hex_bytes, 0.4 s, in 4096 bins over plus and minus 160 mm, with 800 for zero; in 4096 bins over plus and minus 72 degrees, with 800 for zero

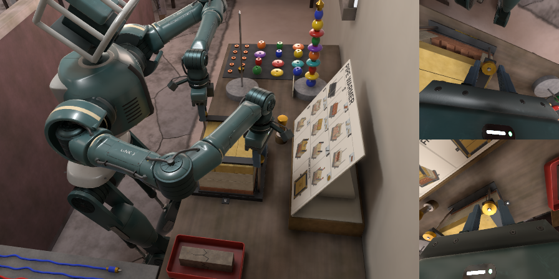R 78 798 776, 0 100 0, -45 0 -90, 38. L -91 798 1000, 1 100 0, 4 0 100, 38. Base. Camera 955, -6 68 73, 100 9 0

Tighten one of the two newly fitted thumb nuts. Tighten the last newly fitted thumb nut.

8038027FB801800324A85800801800805803336A7B800800800
